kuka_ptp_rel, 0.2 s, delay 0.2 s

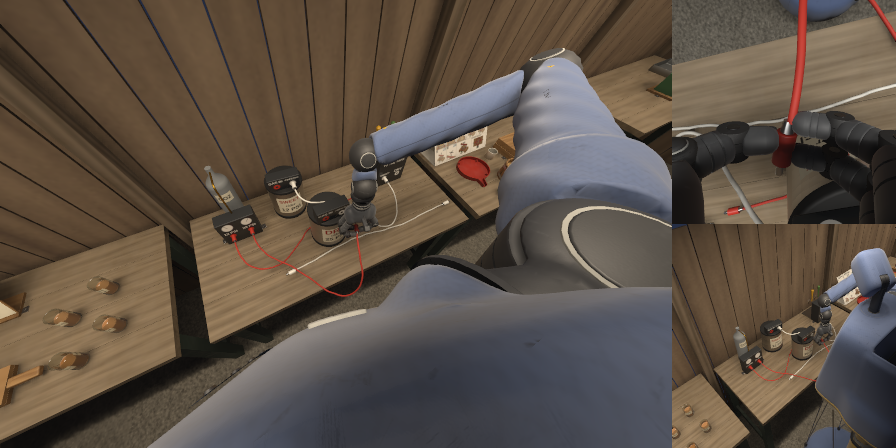R joints 81 58 -114 130 -68 -23 85, 479 -305 198, 0 1 -100, 28 96 0, 8, tips 0 -15 156, 15 15 159, -15 16 159. Torso joints 930. Base. Head -26 58. Camera 118 -39 971, 47 -23 -85, -44 -90 0

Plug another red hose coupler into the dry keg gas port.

PTP_REL {A1 1.10, A2 -4.31, A3 0.40, A4 -0.80, A5 -0.88, A6 1.24, A7 -2.54}
GRIP(0.0)
